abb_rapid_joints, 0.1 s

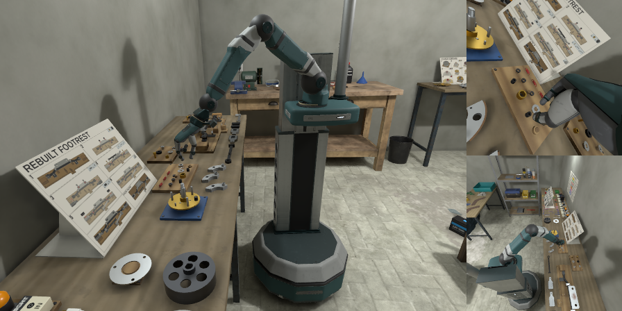R joints 70 43 101 -1 0, 286 -566 80, 0 0 -100, 34 -94 0, 10, tips 15 29 125, 15 65 126, 6 43 74. Torso joints 699. Base. Camera 1306 -365 508, -92 -1 -39, 1 100 -4
MoveAbsJ [69.6,42.9,101.5,-1.4,0.3], vmax, fine, tool0;
g_MoveTo 9.7;
Set_thumb [14.8,29.4,124.5];
Set_index [15.5,64.9,125.7];
Set_middle [6.3,43.1,74.0];
Set_torso [698.7];
Set_base [0.0,0.0,0.0];

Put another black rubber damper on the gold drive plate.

MoveAbsJ [69.8,45.7,101.2,-4.2,0.2], vmax, fine, tool0;
g_MoveTo 9.5;
Set_thumb [14.9,29.7,124.6];
Set_index [15.4,64.9,125.7];
Set_middle [6.3,43.2,74.2];
